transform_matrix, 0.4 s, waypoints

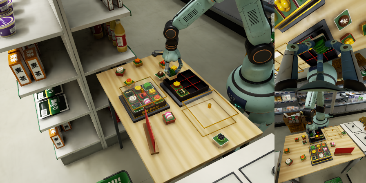R 335 -217 119, 0 -1 -100, -85 -53 0, 34, tips 0 -25 146, 21 11 146, -22 12 146. Base. Camera 865 678 927, -25 -70 -67, -91 41 -10
matrix: 0.530 -0.848 0.002 0.335 -0.848 -0.530 -0.008 -0.217 0.008 0.002 -1.000 0.119; gripper: 0.034; thumb: 0.000 -0.025 0.146; index: 0.021 0.011 0.146; middle: -0.022 0.012 0.146
base: 0.000 0.000 0.000

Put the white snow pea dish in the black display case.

matrix: 0.531 -0.848 0.003 0.336 -0.848 -0.531 -0.008 -0.217 0.008 0.002 -1.000 0.085; gripper: 0.019; thumb: 0.000 -0.019 0.143; index: 0.018 0.009 0.145; middle: -0.016 0.006 0.143
